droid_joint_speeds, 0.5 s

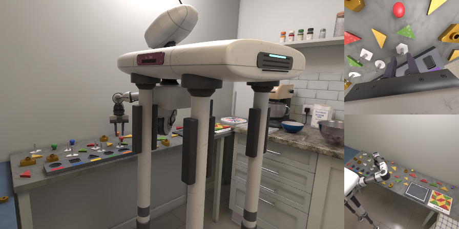R joints 61 107 -89 118 -74 82 -103, 665 -3 950, 0 1 -100, -36 -93 -1, 28. Torso joints 623. Base. Camera -514 539 1320, 76 -62 -19, -63 -78 2

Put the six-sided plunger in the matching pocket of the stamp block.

[-0.01, -0.09, -0.15, 0.06, -0.15, -0.10, 0.06, 0.75, 0.000, 0.000, 0.000, 0.000]
